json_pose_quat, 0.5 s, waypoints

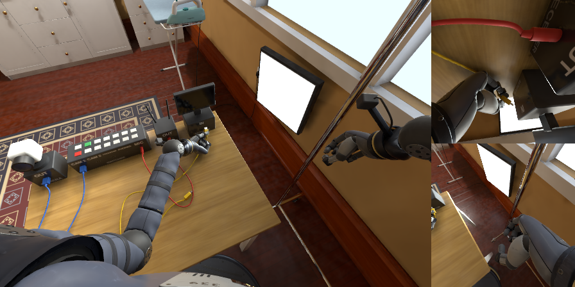R 475 -232 1004, -13 51 -85, 88 -33 -34, 11, tips 17 28 106, 17 66 108, 6 43 74, -10 40 66, -22 39 59. L 648 160 801, 96 -27 -5, 11 18 98, 0, tips 3 -41 122, 20 -53 126, 7 -45 63, -11 -43 56, -22 -42 51. Base. Head 12 53. Camera 143 -16 1449, 58 15 -80, 21 -98 -2
{"right": {"position": [0.475, -0.232, 1.004], "rotation": [0.261, -0.812, -0.516, -0.083], "gripper": 0.011, "thumb": [0.017, 0.028, 0.106], "index": [0.017, 0.066, 0.108], "middle": [0.006, 0.043, 0.074], "ring": [-0.010, 0.040, 0.066], "little": [-0.022, 0.039, 0.059]}, "left": {"position": [0.648, 0.160, 0.801], "rotation": [0.588, 0.533, 0.493, 0.357], "gripper": 0.000, "thumb": [0.003, -0.041, 0.122], "index": [0.020, -0.053, 0.126], "middle": [0.007, -0.045, 0.063], "ring": [-0.011, -0.043, 0.056], "little": [-0.022, -0.042, 0.051]}, "base": [0.000, 0.000, 0.000], "head": [0.216, 0.926]}

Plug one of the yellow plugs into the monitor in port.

{"right": {"position": [0.475, -0.232, 1.003], "rotation": [0.260, -0.812, -0.516, -0.081], "thumb": [0.016, 0.028, 0.106], "middle": [0.006, 0.044, 0.073], "little": [-0.021, 0.039, 0.060]}, "left": {"position": [0.637, 0.153, 0.803], "rotation": [0.586, 0.536, 0.491, 0.357], "thumb": [0.016, -0.051, 0.120], "index": [0.019, -0.040, 0.121], "little": [-0.021, -0.042, 0.051]}, "base": [0.000, 0.000, -0.001]}
